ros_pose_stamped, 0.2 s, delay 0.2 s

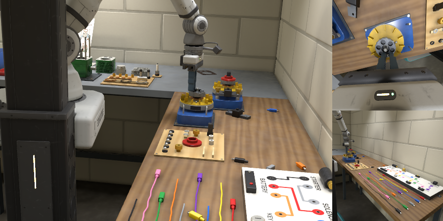R 340 -419 112, 0 0 -100, -95 32 0, 11. Base. Camera -1195 -299 473, 96 -2 -28, -1 -100 4
pose: {position: {x: 0.3399, y: -0.4185, z: 0.1121}, orientation: {x: 0.581, y: -0.814, z: 0.001, w: 0.000}}
gripper: {position: 0.0107}
base: {forward: 0.0000, left: 0.0000, turn_left: 0.000}

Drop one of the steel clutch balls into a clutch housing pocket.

pose: {position: {x: 0.3398, y: -0.4185, z: 0.1121}, orientation: {x: 0.581, y: -0.814, z: 0.001, w: 0.000}}
gripper: {position: 0.0257}
base: {forward: -0.0002, left: 0.0000, turn_left: 0.000}
